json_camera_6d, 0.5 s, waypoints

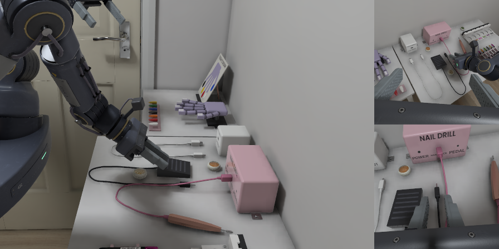R -62 90 910, 75 59 30, 0 45 -89, 25. L -222 -287 994, 63 77 -9, -49 30 -82, 110. Camera 572, 6 -89 -45
{"right": {"position": [-0.062, 0.090, 0.910], "rotation": [0.663, -0.666, -0.342, -0.004, 0.454, -0.891], "gripper": 0.025}, "left": {"position": [-0.222, -0.287, 0.994], "rotation": [0.605, -0.558, -0.568, -0.491, 0.299, -0.818], "gripper": 0.110}}

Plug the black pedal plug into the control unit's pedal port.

{"right": {"position": [-0.011, 0.148, 0.940], "rotation": [0.663, -0.666, -0.342, -0.004, 0.454, -0.891], "gripper": 0.022}, "left": {"position": [-0.222, -0.287, 0.994], "rotation": [0.604, -0.558, -0.568, -0.491, 0.300, -0.817], "gripper": 0.110}}
